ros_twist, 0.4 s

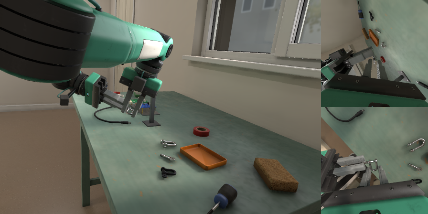R 669 -197 117, -23 23 -95, 67 -67 -32, 23. L 669 -153 126, 66 -66 -36, 19 61 -77, 16. Camera 356 -724 301, 61 75 -26, 78 -62 8

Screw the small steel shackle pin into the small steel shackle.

right_twist: {linear: {x: 0.000, y: 0.001, z: 0.000}, angular: {x: 0.00, y: 0.00, z: 0.00}}
right_gripper: {position: 0.000}
left_twist: {linear: {x: -0.002, y: 0.000, z: -0.002}, angular: {x: -1.47, y: 1.48, z: 0.80}}
left_gripper: {position: 0.016}
